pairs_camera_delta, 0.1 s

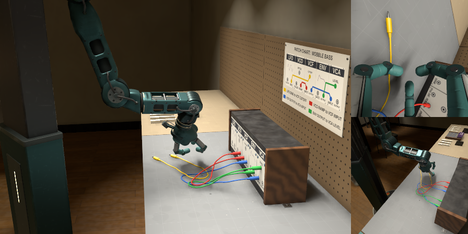R 71 123 1475, 32 58 75, 85 -52 4, 28, tips 0 -23 137, 19 11 136, -20 12 137. Base. Camera 576, -2 -96 -27

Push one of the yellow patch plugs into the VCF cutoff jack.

position x=-18 y=+1 z=+17 rotation rx=-3.0 ry=-12.9 rz=+3.1 grip=+1 thumb thumb_x=+0 thumb_y=+0 thumb_z=+0 index index_x=+0 index_y=+0 index_z=+0 middle middle_x=+0 middle_y=+0 middle_z=+0
